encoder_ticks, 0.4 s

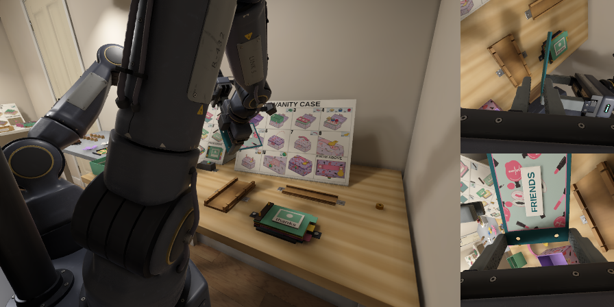R joints -16 16 -8 117 46 28 0, 467 -50 194, 39 64 -67, -37 -56 -74, 89. L joints -10 52 13 47 9 94 -7, 546 -9 245, -32 -54 -78, -39 -67 63, 18. Torso joints 465. Base. Camera -58 -430 369, 77 54 -33, 55 -83 -7
1864,2225,1960,3374,2569,2364,2051,89,1932,2642,2201,2583,2151,3122,1966,18,465,0,0,2048

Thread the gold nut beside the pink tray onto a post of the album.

1636,2208,1710,3406,2261,2367,2547,83,1996,2540,2152,2755,2100,3054,1937,32,466,0,0,2048
